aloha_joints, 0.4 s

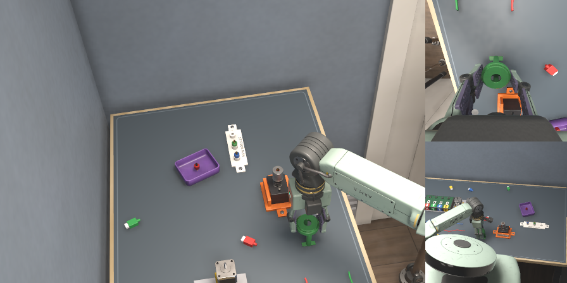R joints -72 104 82 123 74 89 43, 617 60 55, 0 0 -100, 100 -8 0, 53. Torso joints 586. Base. Camera 894 790 1190, -7 -67 -74, -98 19 -8
[-1.260, 1.820, 1.433, 2.139, 1.283, 1.549, 0.753, 0.44, 0.586, 0.000, 0.000, 0.000]

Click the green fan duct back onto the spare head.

[-1.261, 1.888, 1.310, 2.075, 1.163, 1.633, 0.778, 0.36, 0.586, 0.000, 0.000, 0.000]
